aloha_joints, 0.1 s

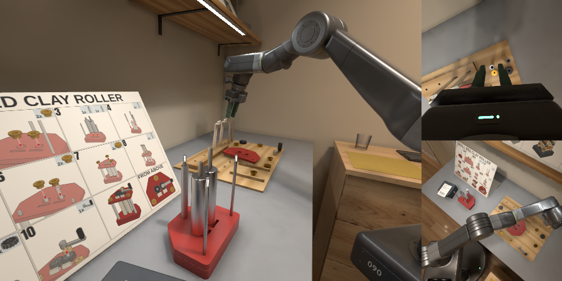R joints 70 63 27 3 76 -14, 278 -750 155, 14 -22 -97, -83 -55 0, 28. Torso joints 424. Base. Camera 561 150 291, -20 -94 -28, -98 19 4
[1.221, 1.096, 0.470, 0.060, 1.318, -0.243, 0.26, 0.424, 0.000, 0.000, 0.000]

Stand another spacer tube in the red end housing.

[1.221, 1.105, 0.493, 0.061, 1.287, -0.245, 0.26, 0.424, 0.000, 0.000, 0.000]
